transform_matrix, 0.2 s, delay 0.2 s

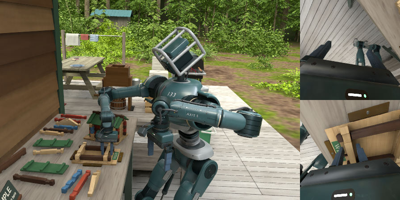R 396 -122 40, 0 -1 -100, 87 -50 0, 37. L 362 357 238, 0 0 -100, 0 -100 0, 110. Base. Camera 810 1085 722, -46 -84 -29, -88 47 4
right matrix: 0.498 0.867 -0.004 0.396 0.867 -0.498 -0.007 -0.122 -0.008 0.000 -1.000 0.040; gripper: 0.037
left matrix: 1.000 0.000 0.002 0.362 0.000 -1.000 -0.004 0.357 0.002 0.004 -1.000 0.238; gripper: 0.110
base: 0.000 0.000 0.000

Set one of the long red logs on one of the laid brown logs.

right matrix: 0.498 0.867 0.001 0.392 0.867 -0.498 0.000 -0.145 0.001 0.001 -1.000 0.097
